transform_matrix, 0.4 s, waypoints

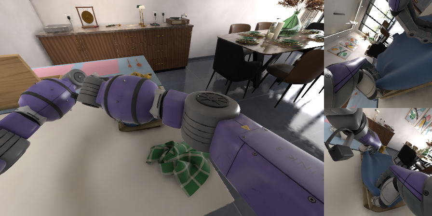R 553 207 867, -1 7 -100, 97 -25 -3, 28, tips 15 25 124, 21 68 125, 4 68 126, -12 69 122. L 722 281 867, 44 4 -90, -59 77 -26, 28, tips 15 -25 124, 21 -68 125, 4 -68 125, -13 -69 122. Base. Head 4 42. Camera 187 6 1258, 74 5 -67, 7 -100 0
right matrix: 0.250 0.968 -0.014 0.553 0.966 -0.248 0.071 0.207 0.065 -0.031 -0.997 0.867; gripper: 0.028; thumb: 0.015 0.025 0.124; index: 0.021 0.068 0.125; middle: 0.004 0.068 0.126; ring: -0.012 0.069 0.122
left matrix: -0.677 -0.588 0.442 0.722 -0.641 0.766 0.036 0.281 -0.360 -0.259 -0.896 0.867; gripper: 0.028; thumb: 0.015 -0.025 0.124; index: 0.021 -0.068 0.125; middle: 0.004 -0.068 0.125; ring: -0.013 -0.069 0.122
base: 0.000 0.000 0.000
head: 0.071 0.732

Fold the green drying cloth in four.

right matrix: 0.197 0.980 -0.031 0.544 0.979 -0.195 0.065 0.209 0.057 -0.043 -0.997 0.891; gripper: 0.039; thumb: 0.015 0.020 0.124; index: 0.021 0.073 0.125; middle: 0.004 0.073 0.126; ring: -0.012 0.074 0.122
left matrix: -0.677 -0.588 0.442 0.711 -0.641 0.766 0.037 0.296 -0.360 -0.259 -0.896 0.887; gripper: 0.039; thumb: 0.015 -0.020 0.124; index: 0.021 -0.074 0.125; middle: 0.004 -0.074 0.125; ring: -0.013 -0.075 0.122
head: 0.072 0.736
